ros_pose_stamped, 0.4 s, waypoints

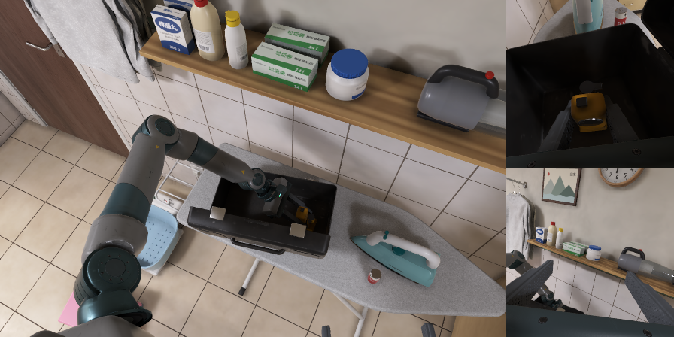R 480 -30 1601, 33 94 -7, 95 -32 4, 128. L 592 426 925, 55 -45 -70, -63 -78 0, 46. Camera 331 -66 2216, 10 50 -86, 94 -32 -7
right_pose: {position: {x: 0.4797, y: -0.0304, z: 1.6014}, orientation: {x: -0.587, y: -0.438, z: -0.563, w: 0.383}}
right_gripper: {position: 0.1280}
left_pose: {position: {x: 0.5918, y: 0.4260, z: 0.9247}, orientation: {x: 0.870, y: -0.307, z: 0.363, w: 0.128}}
left_gripper: {position: 0.0455}

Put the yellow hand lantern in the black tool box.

right_pose: {position: {x: 0.4795, y: -0.0302, z: 1.6015}, orientation: {x: -0.586, y: -0.438, z: -0.564, w: 0.383}}
left_pose: {position: {x: 0.5919, y: 0.4260, z: 0.9253}, orientation: {x: 0.871, y: -0.307, z: 0.361, w: 0.128}}
left_gripper: {position: 0.0715}
